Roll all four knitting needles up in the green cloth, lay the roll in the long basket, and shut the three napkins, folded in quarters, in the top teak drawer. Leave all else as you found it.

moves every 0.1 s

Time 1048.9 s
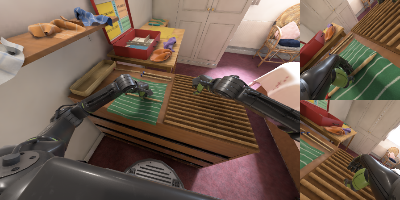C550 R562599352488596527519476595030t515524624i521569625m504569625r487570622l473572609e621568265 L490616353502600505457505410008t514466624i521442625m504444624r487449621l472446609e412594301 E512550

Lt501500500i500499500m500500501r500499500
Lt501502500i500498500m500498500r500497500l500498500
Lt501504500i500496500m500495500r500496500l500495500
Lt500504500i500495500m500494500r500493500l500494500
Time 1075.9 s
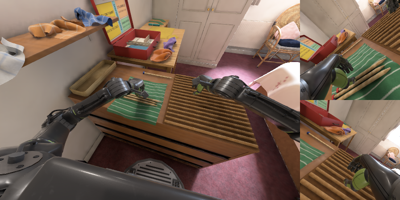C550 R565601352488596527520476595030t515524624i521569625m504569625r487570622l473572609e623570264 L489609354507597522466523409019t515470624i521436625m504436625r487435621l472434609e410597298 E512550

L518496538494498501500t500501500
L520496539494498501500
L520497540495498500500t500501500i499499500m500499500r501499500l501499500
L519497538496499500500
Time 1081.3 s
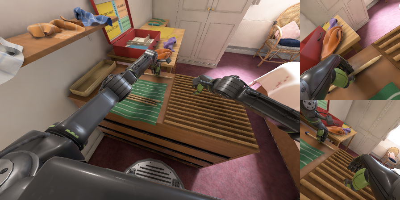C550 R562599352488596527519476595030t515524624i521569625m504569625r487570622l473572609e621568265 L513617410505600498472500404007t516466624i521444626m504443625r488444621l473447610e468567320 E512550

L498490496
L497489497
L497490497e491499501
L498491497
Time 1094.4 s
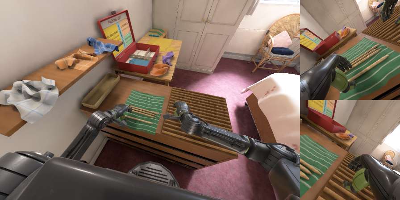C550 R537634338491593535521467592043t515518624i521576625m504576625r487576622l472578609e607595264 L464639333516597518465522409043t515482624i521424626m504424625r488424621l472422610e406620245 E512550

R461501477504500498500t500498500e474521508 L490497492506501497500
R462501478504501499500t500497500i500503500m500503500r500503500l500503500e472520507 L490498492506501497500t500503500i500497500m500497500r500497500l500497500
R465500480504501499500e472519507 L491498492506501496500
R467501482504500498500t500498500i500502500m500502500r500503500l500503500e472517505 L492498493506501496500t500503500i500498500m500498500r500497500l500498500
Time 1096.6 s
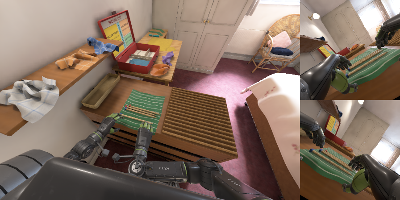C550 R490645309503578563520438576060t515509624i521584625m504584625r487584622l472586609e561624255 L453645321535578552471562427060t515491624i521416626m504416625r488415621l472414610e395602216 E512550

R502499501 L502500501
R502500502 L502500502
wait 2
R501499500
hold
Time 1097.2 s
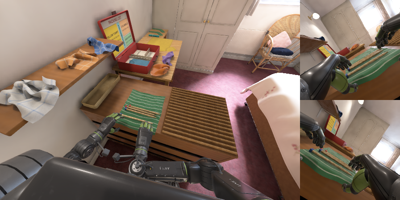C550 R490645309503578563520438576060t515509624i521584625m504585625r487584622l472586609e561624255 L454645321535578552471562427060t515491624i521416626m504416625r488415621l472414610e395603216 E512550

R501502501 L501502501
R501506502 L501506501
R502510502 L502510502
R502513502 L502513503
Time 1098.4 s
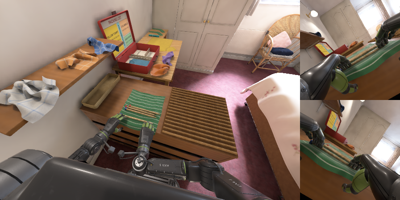C550 R492656316503578563520438576060t515509624i521584625m504585625r487584622l472586609e562624255 L456657328535578552471562427060t515491624i521416626m504416625r488415621l472414610e397609223 E512550

R505501513 L505501513
R504501511 L504500511
R503499507t500504500i500498500m500499500r500498500l501498500 L503499506t500497500i500501500m500501500r500502500l500502500
Rt501510500i500495500m500497500 L501498502t501492500i500503500m500502500
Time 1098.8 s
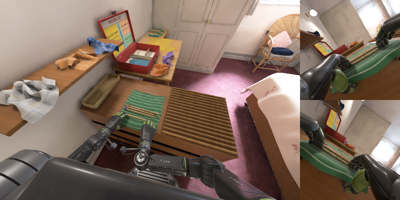C550 R493656321503578563520438576057t515512624i521583625m504584625r487583622l473585609e562622259 L456657333535578552471562427058t515489624i521416626m504417625r488416621l472415610e398611229 E512550

R500497499t500502500i500499500m500499500r500496500l500496500 L500497499t500495500i500504500m500504500r500505500l500503500
R500496498t500507500i500496500m500497500r500494500l500494500 L500496498t500499500i500501500m500501500r500506500l500505500
R500495497t500501500i500496500m500495500l500496500 L500495498t500496500i500503500m500502500r500506500l500506499
R500495497t500501500m500495500r500498500 L500495498t500498500i500504500m500504500r500502500l500502499
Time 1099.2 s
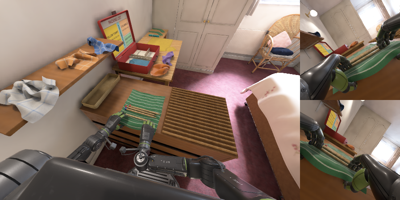C550 R493655320503578563520438576046t515517624i521578625m504579626r487577622l473580609e562622259 L456655332535578552471562427049t515484624i521420626m504420625r488423621l472422609e397610228 E512550

R500496498t500502500i500496500m500495500r500497500l500497500 L500495498t500496500i500505500m500505500r500503500l500502500
R500496498i500499500m500499500r500495500l500495500 L500496498i500505500m500505500
R500496497t500508499i500496499m500499499l500495500 L500496497t500496500i500506500m500505500r500505500l500505500
R500497497t500501500i500499500m500499500r500495500l500496500 L500497497t500496500m500505500
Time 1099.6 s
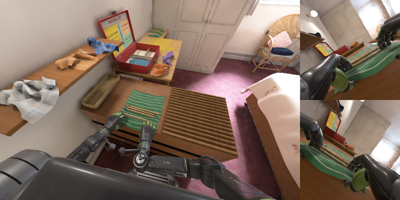C550 R492653319503578563520438576038t515522624i521574625m504576625r487573622l473574609e562623258 L455654331535578552471562427038t515480624i521427626m504427625r488427621l472425609e397609227 E512550

R500497497t500504500i500497500m500497500l500497500 L500497497t500496500i500506500m500505500r500505500l500505500
R500497497i500497500m500496500r500497500l500497500 L499497497t500496500m500505500r500504500l500504500
R500497497t500503500i500496500m500490500r500495500l500495500 L499497497t500496500i500506500m500505500r500505500l500505500
R500498497t500503500i500496500m500495500 L500497497t500495500m500504500r500504500l500504500
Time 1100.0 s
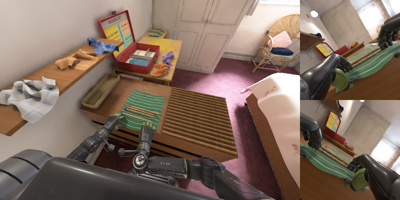C550 R492652318503578563520438576032t515524624i521571625m504571625r487568622l472570609e562623258 L455653330535578552471562427029t515476625i521433626m504432625r488432621l472430609e396608225 E512550

R500498498t500503500i500491500m500495500r500494500l500495500 L500498498t500495500i500506500m500505500r500504500l500505500
R500498498t500504500i500496500m500495500l500496500 L500498499t500495500m500505500r500504500l500504500
Rt500504500i500496500 Lt500498500i500501500m500501500r500505500l500504500
Rt500504500i500497500m500496500 Lt500495499i500503499m500501500r500507500l501507500
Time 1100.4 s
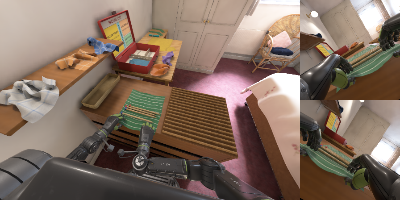C550 R492652317503578563520438576020t516529624i521564625m504563625r487563622l472565609e562623258 L454652329535578552471562427018t516471625i521438626m504437625r488438621l472436609e396608225 E512550

Rt500504500i500496500m500495500r500497500l500497500 Lt499495500i500503500m500504500r500503500l501503500
Rt499504500i500495500l500497500 Lt500497499i500502499m500501500r500504500l500504500
Rt500501500i500499500m500499500r500495500l500495500 Lt500494498i500504499m500502499r500504500l500503500
Rt500506498i500497499m500499499r500495500l500494500 Lt500499500i500501500m500501500l500504500
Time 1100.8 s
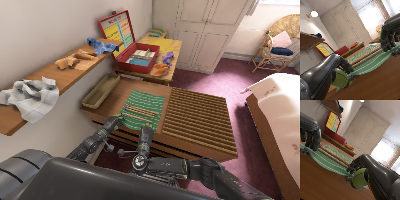C550 R492652317503578563520438576012t515533624i521560625m504560625r487558622l472560609e562623258 L454652329535578552471562427008t515464623i521442625m504440625r488444622l472442609e396608225 E512550

Rt500502500i500499500m500499500r500501500l501500500 Lt500496500i500502500m500502500
Rt500505499i500497500m500498500r500497500l500497500 Lt501493498i500504499m500502499r500501500
Rt501509497i500495498m500497499l500498500 Lt500502500i500499500m500499500r500497500l500497500
Rt500499501i500501500m500501500r500502500l500503500 Lm500500501r500495500l500495500
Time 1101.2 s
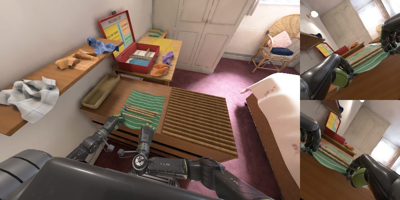C550 R492652317503578563520438576003t516539623i521556624m504557625r487555622l472557610e562623258 L454652329535578552471562427003t516460622i521444624m504441624r488444621l472443609e396608225 E512550

Rt499498502i500500501m500499501r500501499l500502500 Lt499502502i500500501m500503501r500499500l500499500
R501500501t500498501i500501501m500499500r500498500l500497500 Lt500499500i500501500m501500500r500503500l500503500
Rt500500501i500498500m500498500r500499500l500499500 Lt500498501m500502500r500502500l500501500
Ri500499500 Lt500497500i500501500m500502500r500505500l500505500
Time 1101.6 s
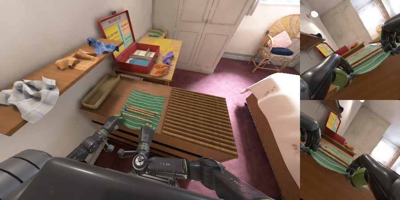C550 R492652317503578563520438576004t515537624i521556625m504556625r487556622l472558610e562623258 L454652329535578552471562427005t515463624i521443625m504442625r488444621l472442609e396608225 E512550

Lt500501500i500499500m499500500r500501500l500501500
Lt499500500i500500501m500501500r500498500l500498500
Rt500500499 Lt500501500
Li500501500l500498500
hold
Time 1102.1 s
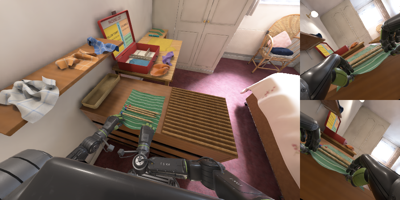C550 R492652317503578563520438576004t515537624i521556625m504556625r487556622l472559610e562623258 L454652329535578552471562427004t515463624i521444625m504444625r488443622l472441609e396608225 E512550

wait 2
Rt500504500i500495500m500495500r500494500l500494500 Lt500496500i500505500m500505500r500505500l500505500
hold
Rt500504500i500495500m500495500r501494500l501494500 Lt500496500i500506500m500506500r500505500l500506500
Rt500504500i500494499m500495500r501495500l501494499 Lt500495500i500506499m500506500r500505500l501506500
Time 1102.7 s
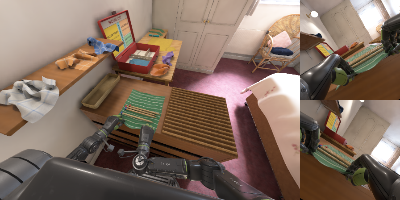C550 R492652317503578563520438576000t515539624i521553626m504551625r487551622l472553610e562623258 L454652329535578552471562427000t515461625i521447626m504448626r488448622l472446609e396608225 E512550

Rt500505500m500495500 Lr500505500
Rt500506500l500498500 Li500503499m500503499
Rt500506498i499495498 Lt500489496i499507497m501504497
Rt501514495i499491497m501496498 L501500501t501482493i499510496m501506496
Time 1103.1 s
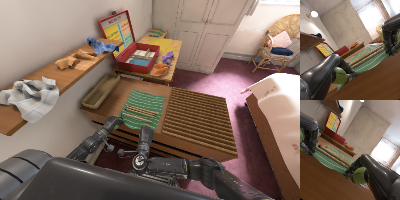C550 R492652317503578563520438576000t515539626i522552626m504549627r488547622l472549609e562623258 L454652329535578552471562427000t515461626i521449626m504452626r488453622l473451609e396608225 E512550

Rt502516494i499489496m501495497 Lt502478491i499512495m501506497
Rt501514496i499491497
Lt501480493i498509496m500505498
Rt501514495 Lt500486496i498507498m500503499
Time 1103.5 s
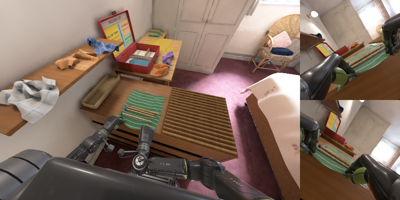C550 R492652317503578563520438576000t515540626i522551626m504548626r488547622l472549609e562623258 L454652330535578552471562427000t516461625i523449626m504452626r488453622l473451609e396608225 E512550

Lt500489497i498507498
Rt501512496i498492497m500496498
hold
Lt501488496
Lt501489496
Lt501488496
Lt501487495i499508497m500503498
Lt501486495
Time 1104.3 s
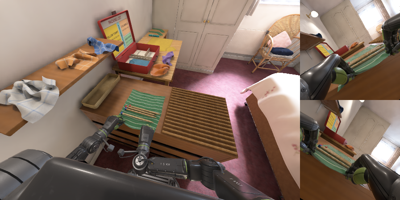C550 R492652317503578563520438576000t514539625i521550626m504548626r488547622l472549609e562623258 L454652330535578552471562427000t515461625i522450626m504453626r488453622l473451609e396608225 E512550

R501498502498500501500 L501498501498500501500t501485495
R502496504495500502500 L502496503495500502500
R503493505492500502500 L503493505493500503500
R503491506491500502500t502512496 L503491507491500504500t501488497i499506498m500502499
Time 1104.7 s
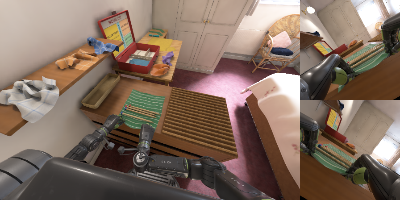C550 R493651317501582557522444580000t514539625i521550626m504548626r488547622l472549609e564623257 L456651329533582547470556423000t515461625i522450625m504453625r488453622l473451609e397609224 E512550

R503491507489500503500e502495509 L503491507489500504500t501488496
R503491508488501503500 L503490507488500504500e504507513
R503490508487500503500 L503490508488500505500e504508518
R503490509487500504500 L504490509488500505500
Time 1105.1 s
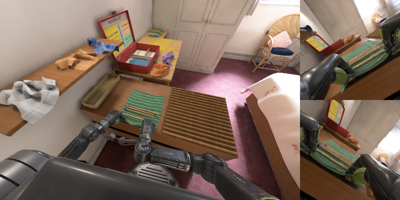C550 R493647321497591542524460589000t514539625i521550626m504548626r488547622l472549609e563621262 L456648333528591532467540415000t515461625i522450626m504453626r488453622l473451609e398612231 E512550

R504490510486500504500 L504490510487500505500
R504490510486500504500 L505490510486500506500
R504491511485500504500 L505491510485500506500t501487496i498507497
R505492511485500504500 L504492511485500506500t501488497
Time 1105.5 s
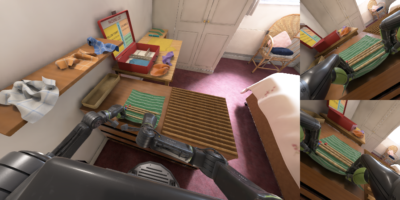C550 R494644325492597521526482595000t514539625i521550626m504548626r488547622l472549609e563619265 L457644337520597512464519408000t515460625i522449626m504452626r488453622l473451609e398613246 E512550

R505494512485500504500 L504494512485500506500t501487496
R505495513485500504500 L505496512485500506500t501488496
R505497513485500504500 L505497512485500506500t501489496
R505497513485500504500e495490515 L505497513485500506500
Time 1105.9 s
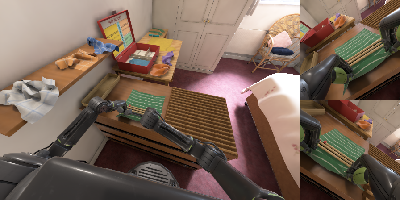C550 R495642329485599498526506596000t514539625i521550626m504548626r488547622l472549609e561616270 L458643341511599490464494407000t515459625i521448626m504452626r488453622l473451609e400613265 E512550

R505497513485501504500e495489515 L505497513485500505500
R505498513486501504500e496488515 L506497512486500505500
R505499512487500504500e500485517 L505499512488500505500
R505501511488500504500e503483518 L505501511488500505500
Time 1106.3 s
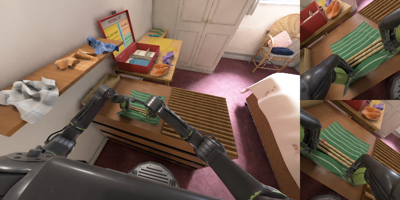C550 R497642334479595476525528592000t514539625i521550626m504548626r488547622l472549609e560610277 L460642346503595469465472411000t515459625i521448626m504452626r488453622l473451609e407611280 E512550

R505502510488500503500t502513496e503483517 L504502510489500505500
R505504510489500503500t502512496e503483516 L504504510490500504500
R504505509490500503500t502513496e501485514 L504505509490500504500
R504506508491500502500e499487511 L504506507491500503500
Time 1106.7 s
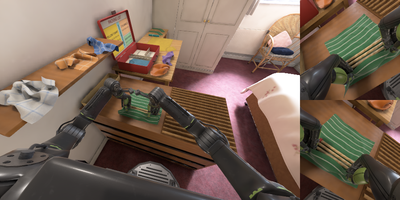C550 R498644338475588460523545586000t514539625i521551626m504548626r488547622l472549609e561603283 L461644350497588453468455417000t515459625i521448626m504452626r488453622l473451609e414608291 E512550

R503506506493500502500t502512496e497490509 L503505506493500503500
R502505505494500502500e498491507 L503505505495500503500
R502505504495500502500e498492506 L502505504496500502500
R502504503497500501500e499493505 L502504502496500501500
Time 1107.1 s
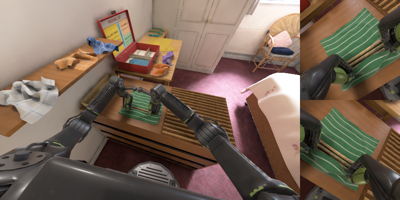C550 R499647340473583451522554581000t514539625i521550626m504548626r488547622l472549609e560599287 L462647352494583445469446422000t515459625i521448626m504452626r488453622l473451609e419607296 E512550

R502502501498501501500e500495504 L501502501498500501500
R501500500 L501500500
R501499499500500500500
hold
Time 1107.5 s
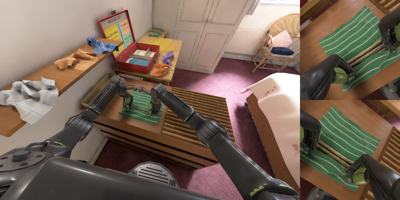C550 R499648340472582450522556580000t514539625i521550626m504548626r488547622l472549609e560598288 L462648352493582443470444423000t515459625i521448626m504452626r488453622l473451609e420606297 E512550

hold
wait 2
L500498498
R501499498
hold
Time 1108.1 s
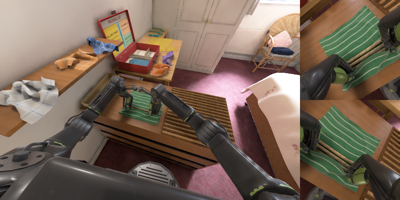C550 R499648340472582450522556580000t514539625i521550626m504548626r488547622l472549609e560598288 L462648352493582444470444423000t515459625i521448626m504452626r488453622l473451609e420606296 E512550

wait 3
R500498499
hold
R500498499501500500500t501511497i500493498m501498499r499501500 Lt501491497i500508497
R501498500502500500500t501506498i500498499m500502499r499504500l500504500 L501498500501500499500t501495498i500503499m500498499r500496500l499496500
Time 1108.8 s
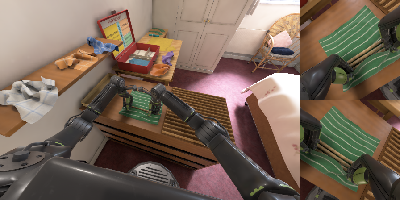C550 R499647340472582451522556580000t514540625i521551626m504548626r488547622l472549609e560598287 L462648352493582444470444423000t515459625i521448626m504452626r488453622l473451609e420606297 E512550

R502498501503501500500t501498499i500508501m500509500r500508500l499509500e505497502 L501497501503500498500t500503500i500495500m500492500r500492500l500493500
R502497501504501500500t500495500i499510501m500511500r500512501l500510500 L501496501503499498500t500506500i499493500m500490500r500488501l499491500
R502496502504501500500t500492500i499509499m500510500r501508499l500510500 L501496501503499498500t500508500i500491499m501490500r500492499l500490500
R502496502505501500500t500494500i500504499r500506499 L501496502504499497500r500494500l500494500
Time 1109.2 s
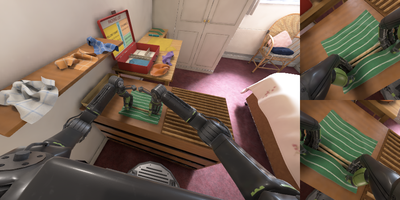C550 R500646342472585456523551583011t515535625i521561626m504560626r488559621l472561609e562597288 L462647353497585447469449420010t515466625i521440625m504441625r488441621l472439609e419607295 E512550

R501496501506500500500t500494500i500503499m500504500r500506500l500506500 L501496502505499497500t500505500i500495500m500495500r500494500l500493500
R501496500506500500500 L501495501505500497500
R501495499506500499500t500496500i500504500m500504500r500504500l500504500 L501494500506500497500t500504500i500497500m500496500r500496500l500495500
R501493499507500498500 L500493499507500497500
